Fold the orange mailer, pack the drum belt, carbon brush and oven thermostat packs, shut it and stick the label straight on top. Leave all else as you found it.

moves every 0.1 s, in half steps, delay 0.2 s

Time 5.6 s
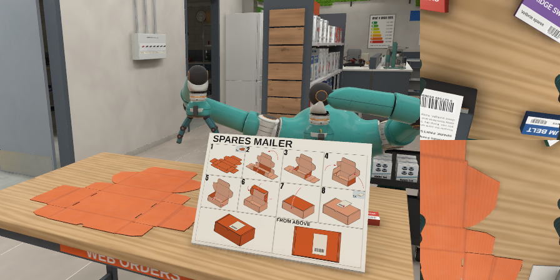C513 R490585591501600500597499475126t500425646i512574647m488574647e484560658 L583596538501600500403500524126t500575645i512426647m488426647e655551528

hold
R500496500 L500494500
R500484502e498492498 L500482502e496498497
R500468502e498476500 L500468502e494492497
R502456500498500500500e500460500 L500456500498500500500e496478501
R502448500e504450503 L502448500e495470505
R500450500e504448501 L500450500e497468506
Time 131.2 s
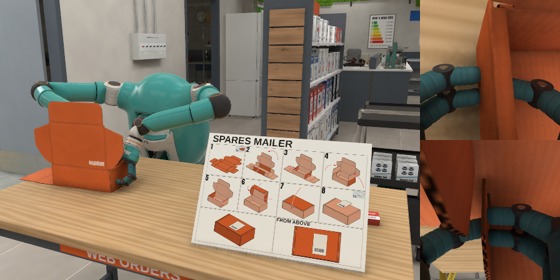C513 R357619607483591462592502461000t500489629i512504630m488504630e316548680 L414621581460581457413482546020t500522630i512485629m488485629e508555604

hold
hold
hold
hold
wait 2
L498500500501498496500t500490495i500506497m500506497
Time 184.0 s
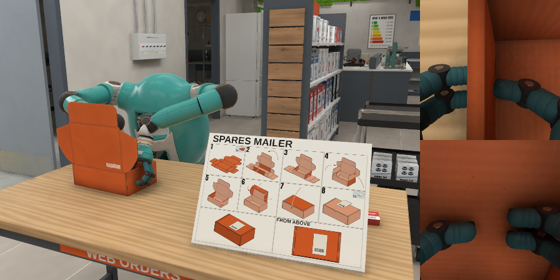C513 R413628599501600500542500591025t500480625i512522625m488521626e358556647 L434621573483586452417513554013t500511628i512481629m488483628e515546606

L504472499510498500500t500518502i500495501m500493502
L506442501520494500500t500505501
L507428503527492499500
L507430505527494499500t500497499
L511440504525496499500
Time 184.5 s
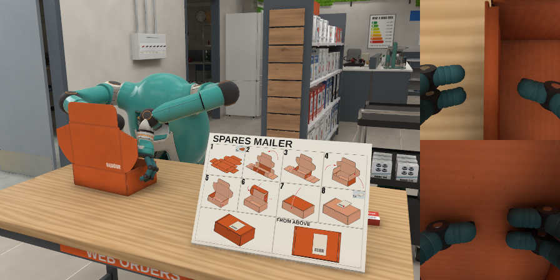C513 R413628599501600500542500591025t500479625i512522625m488521626e358556647 L436615574484589458415509552046t500534630i512471631m488471630e517543607

L520452504521496498500
L539464507517496497500e526476515
L559474509513498494500
L571482511511500494500
L575488512511500494500
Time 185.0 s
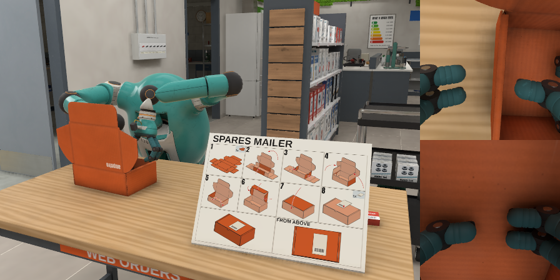C513 R413628599501600500542500591025t500480625i512522625m488521626e358556647 L441599577487596477413500549043t500531629i512471631m488471631e521535610

L577492510511500494500
L575492510511500494500
L573490510511500494500
L569490511509500494500
L542496506
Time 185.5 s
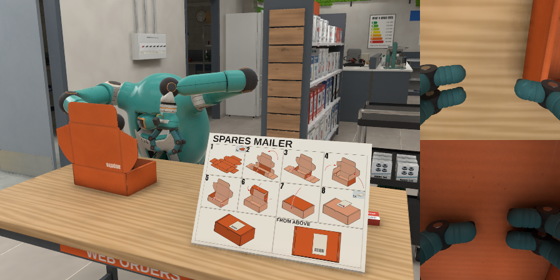C513 R413628599501600500542500591025t500479625i512522625m488521626e358556647 L460594581491599485413500549043t500531629i512471631m488471631e536533618

L513502498502500498500
hold
hold
hold
hold
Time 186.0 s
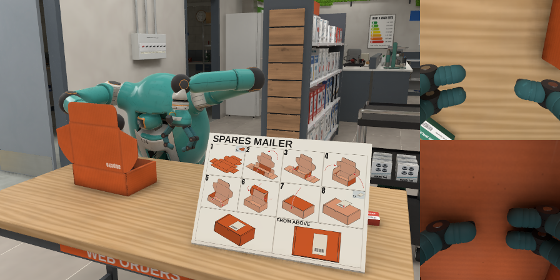C513 R413628599501600500542500591025t500480625i512522625m488521626e358556647 L472592584494599490413500549043t500531629i512471631m488471631e542533623

R496482499
R494460501
R498434502
R497416507
R493406513t500499500e488442510
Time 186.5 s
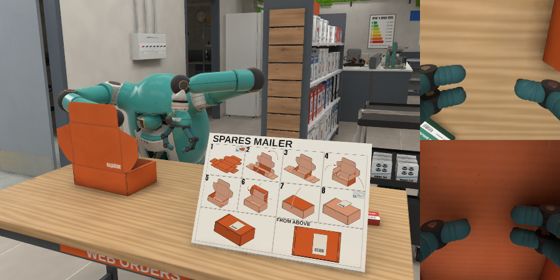C513 R412624599500600501543500591035t500474629i512526630m488525630e357554648 L472593583495599491413500549043t500531629i512471631m488471631e542533622

R494440511
hold
hold
R501480504500498500500 L500500500
R498458510
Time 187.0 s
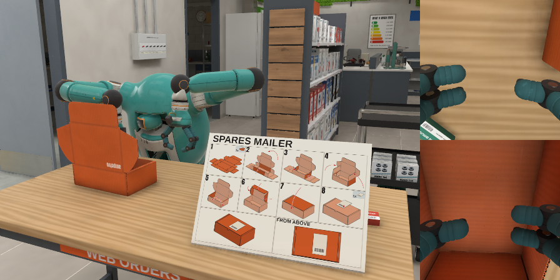C513 R411607601499600500543500590037t500472629i512526630m488526631e355544649 L472592583495599491413500549043t500531629i512471631m488471631e542533622

R489454516
R475464526
R453474542500502500500
R432482557498504500500e424478547
R425488563498504502500
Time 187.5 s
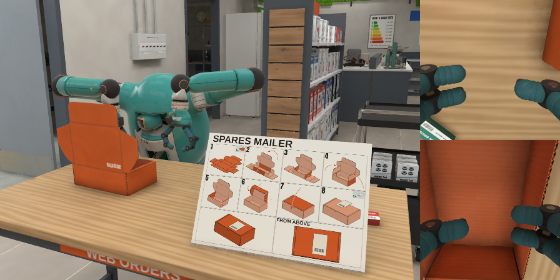C513 R407597606499600499542501591037t500472629i512526630m488526631e351539652 L472592583495599491413500549043t500531629i512471631m488471631e542533622

R425490563498504502500
R425494561498504502500
R425494561498504502500
R425492561500504502500
R425492563500504502500e442486583
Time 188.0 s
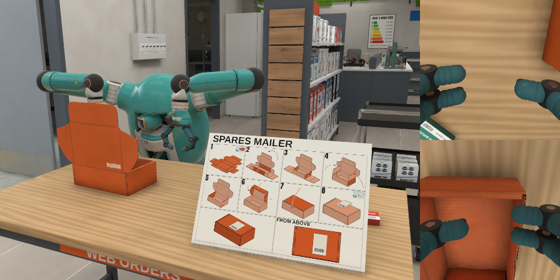C513 R387594623498600496546505589037t500472629i512526630m488526631e330536668 L472592583495599491413500549043t500531629i512471631m488471631e542533622

R425492561498504502500
R430492556498506502500
R457498535
R486500512502500502500
hold
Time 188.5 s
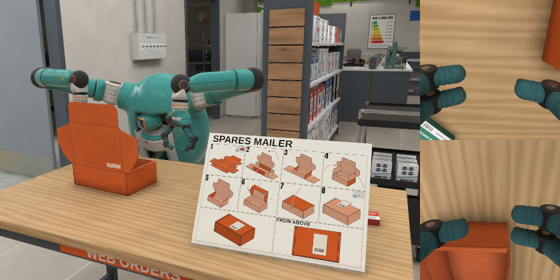C513 R367591639497600493550507586037t500472629i512526630m488526631e314534691 L472592583495599491413500549043t500531629i512471631m488471631e542533622

R502500498
hold
hold
Lt500501502i500498502m500498502
Lt500509510i500489510m500489510
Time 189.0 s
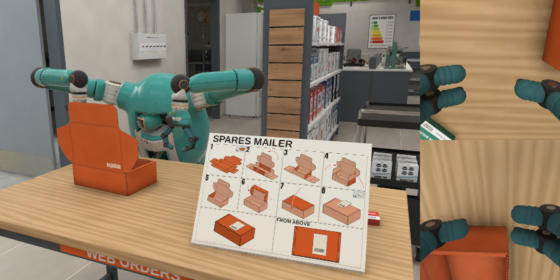C513 R367591640496600494549507587037t500472629i512526630m488526631e313533693 L472592583495599491413500549043t500531629i512471631m488471631e542533622

Lt500523516i500472516m500473516
Lt500538514i500466514m500467514
Li500471507m500471507
Lt500521500
Lt500510499i500490499m500490499
Lt500505499
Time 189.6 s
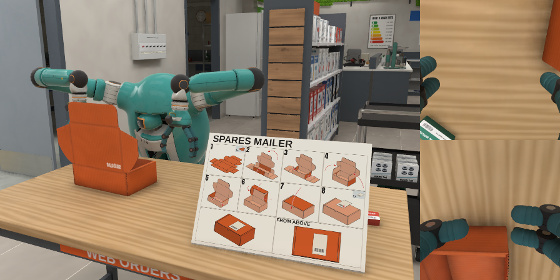C513 R367591640496600494549507587037t500472629i512526630m488526631e313533693 L472592583495599491413500549113t500565647i512436648m488436648e542533622

hold
Rt500498502i500502502m500502502
Rt500490510i500512511m500512510
Rt500474516i500529516m500529516
Rt500462514i500536514m500536514
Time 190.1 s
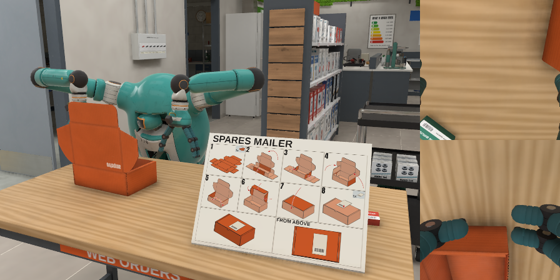C513 R367591640496600494549507587038t500472630i512527631m488527631e313533693 L472592583495599491413500549126t500575646i512426647m488427647e542533622

Rt500465507i500531507m500531507
Rm500517501
Rt500490499i500511499m500511499
Rt500496499
hold
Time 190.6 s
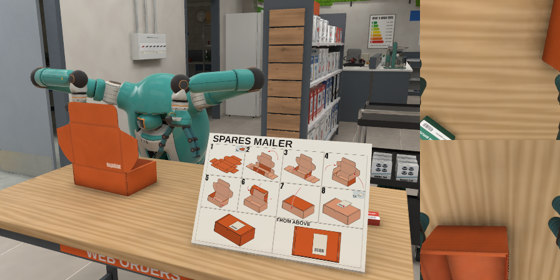C513 R367591640496600494549507587125t500427646i512569648m488569648e313533693 L472592583495599491413500549126t500575646i512426647m488427647e542533622

L514500501500492500500t500491500i500509500m500508500
L540500503502476502500t500488500i500512500m500512500
L560500507504466503500t500489500i500511500m500511500
L564500508506464503500t500491499i500510499m500510499
L564502506506462501500t500493500i500511500m500510500
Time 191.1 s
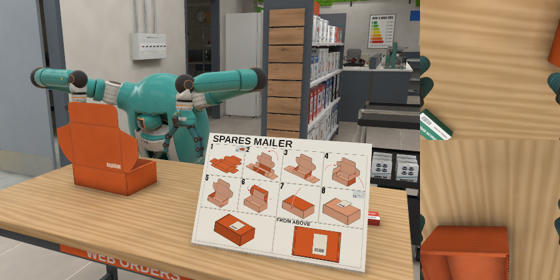C513 R367591640496600494549507587126t500425646i512574647m488574647e313533693 L478592584495599491408499539113t500566646i512436647m488436647e545533625

L564502506504462501500t500494500i500509500m500504500
L562500505504464501500t500494500i500505500m500505500
L562500505504464501500t500499500i500501500m500502500
L562502505504462501500t500492501i500510500m500512500
L562504507504462501500t500498500i500501500m500502500
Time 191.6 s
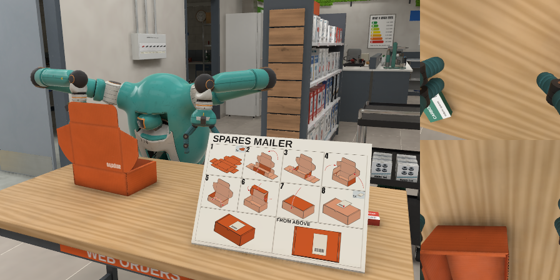C513 R367591640496600494549507587126t500425646i512574647m488574647e313533693 L495592586496600493400496504092t500555646i512448647m488446647e555533635

L562506507504464501500i500502500m500502500
L562508505504464501500t500501499i500496500m500497500
L562508505504462501500
L564510506504462501500
L566512506502464500500
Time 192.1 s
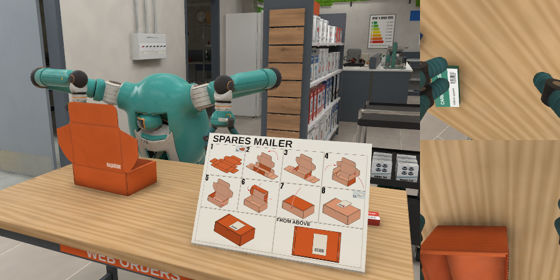C513 R367591640496600494549507587126t500425646i512574647m488574647e313533693 L513594588497600495405496469086t500553646i512450647m488450647e563534646

L564514506502464500500
L562516505504464501500e513506529
L562516505504462499500
L564518506502462498500
L564520506502464498500
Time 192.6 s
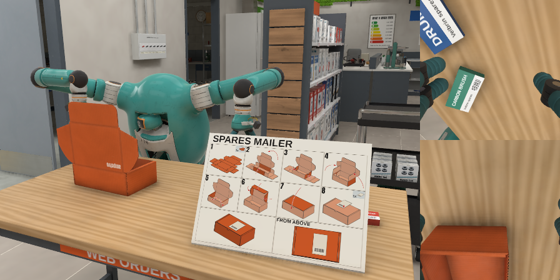C513 R367591640496600494549507587126t500425646i512574647m488574647e313534693 L529597589498600497420496440087t500553646i512449647m488449647e567534656

L562520505502464500500
L562518505502462500500
L564518506502462498500
L564520506502464498500e506504513
L548516505502472498500
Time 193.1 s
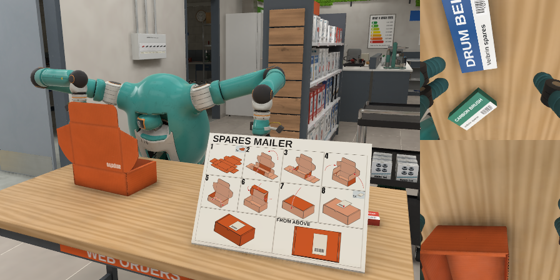C513 R367591640496600494549507587126t500425646i512574647m488574647e313534693 L548602591499600499450499413087t500553646i512449647m488449647e570534662

L522506502
hold
hold
hold
hold
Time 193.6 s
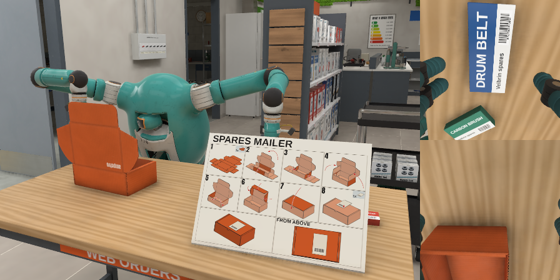C513 R367591640496600494549507587126t500425646i512574647m488574647e313533693 L557605592500600500464500407087t500553646i512449647m488449647e570534665

hold
L500498502
L499498504
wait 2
L504532501t500495500i500501500m500502500
L506564501500498500500t500493500i500504500m500504500
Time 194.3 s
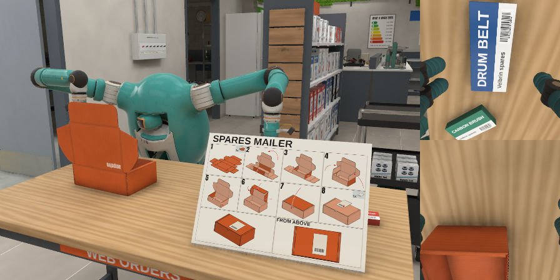C513 R367591640496600494549507587126t500425646i512574647m488574647e313533692 L556605593500600500464500407087t500553646i512449647m488449647e570534665

L506566501
L502552500t500497500i500504500m500504500
L500544500i500504500
L500540500t500503500i500501500m500501500
L500526500t500497500i500504500m500505500
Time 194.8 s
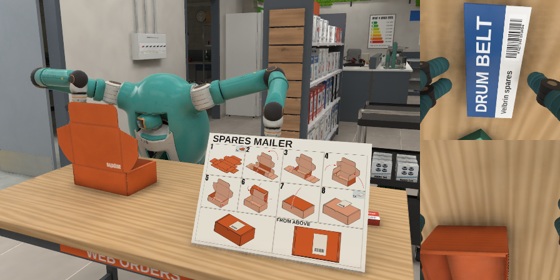C513 R367591640496600494549507587126t500425646i512574647m488574647e313533692 L557619593500600500465500406077t500546646i512453647m488454647e570534662

Lt500501500i500501500m500501500
L500508500498500502500t500495500i500505500m500505500
Lt500490500i500510500m500510500
Lt500484498i500514499m500514499
L500508498t500485498i500516499m500516499
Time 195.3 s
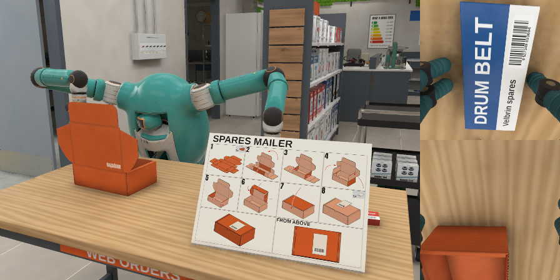C513 R367591640496600494549507587126t500425646i512574647m488574647e313533693 L558622593500600501465501406073t500545646i512454646m488455646e569534660

Lt500486498i500516499m500516499
Lt500487498i500515499m500516499
Li500515499
Lm500516498
Lt500487497i500515498
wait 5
L499502496
L499494496
L498476498
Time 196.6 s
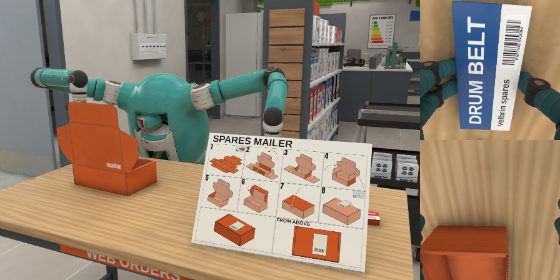C513 R367591640496600494549507587126t500425646i512574647m488574647e313533692 L558622593500600501465501406053t500533645i512463646m488463646e569534660

L500450500e507502520
L500436500i500512498m500513498e506502521
L502430500e505500519
L500444500
L500472500
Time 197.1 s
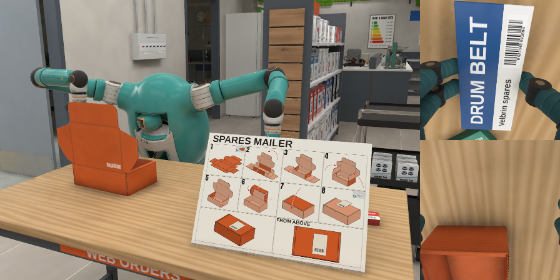C513 R367591640496600494549507587126t500425646i512574647m488574647e313534693 L557613593500600499465499406053t500534645i512465646m488465646e570534664

hold
hold
L457484502500502500500
L416466505500504500500
L402460504500504500500
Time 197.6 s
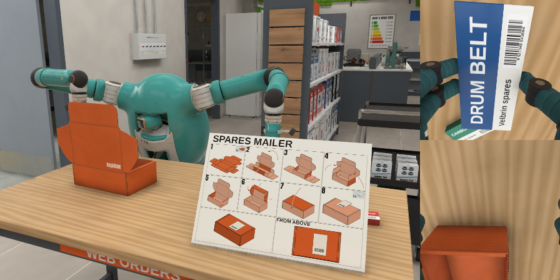C513 R367591640496600494549507587126t500425646i512574647m488574647e313534693 L558606593500600500465499406053t500534645i512465646m488465646e571534666

L402462504502504500500
L400468504502504500500
L399476506502504500500
L399484508502504500500
L397492507500504500500
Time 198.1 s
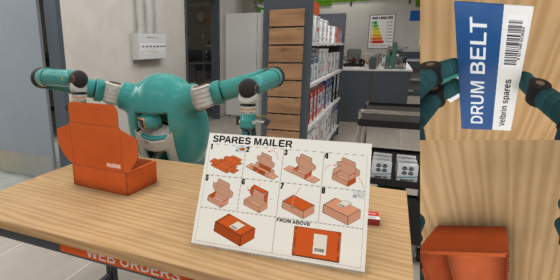C513 R367591640496600494549507587126t500425646i512574647m488574647e313534692 L532596594500600500462500408053t500534645i512465646m488465646e568533659

L397496505
L395498505502504500500
L395498507e456498431
L395498507500504502500
L397498505
